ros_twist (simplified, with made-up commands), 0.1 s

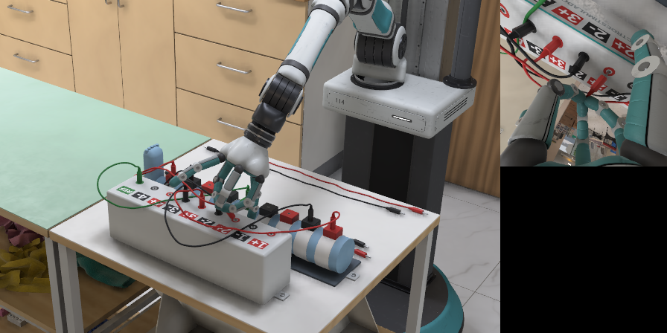R 847 73 164, 54 -19 -82, 47 88 10, 0, tips 0 -9 135, 99 -32 139, 6 5 136, -6 4 136, -99 -32 139. Base. Camera 1972 957 1006, -72 -52 -46, -59 81 1

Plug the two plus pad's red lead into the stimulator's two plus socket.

twist: {linear: {x: -0.052, y: 0.019, z: 0.021}, angular: {x: 0.15, y: 0.31, z: 0.00}}
gripper: {position: 0.000}
thumb: {thumb_x: 0.000, thumb_y: 0.000, thumb_z: 0.000}
index: {index_x: 0.000, index_y: 0.000, index_z: 0.000}
middle: {middle_x: 0.000, middle_y: 0.000, middle_z: 0.000}
ring: {ring_x: 0.000, ring_y: 0.000, ring_z: 0.000}
little: {little_x: 0.000, little_y: 0.000, little_z: 0.000}
cmd_vel: {linear: {x: 0.000, y: 0.000}, angular: {z: 0.00}}
